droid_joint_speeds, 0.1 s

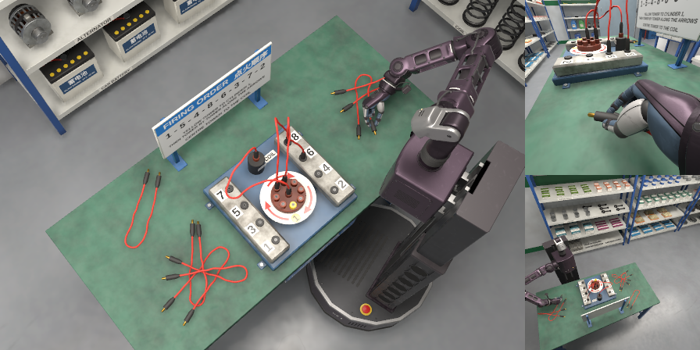R joints 48 90 -89 119 141 -39 -47, 260 -216 62, -45 49 -75, 74 67 0, 2, tips 11 30 104, 14 51 105, 6 37 54, -8 34 48, -18 34 44. Torso joints 654. Base. Camera 90 722 1744, 20 -32 -93, -82 -57 1

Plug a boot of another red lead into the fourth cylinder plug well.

[0.32, -0.22, 0.36, 0.42, -1.02, -0.43, 0.63, 1.00, 0.000, 0.000, 0.000, 0.000, 0.000, 0.000, 0.000, 0.000, 0.000, 0.000, 0.000, 0.000, 0.000, 0.000, 0.000, 0.000, 0.000, 0.000, 0.00]
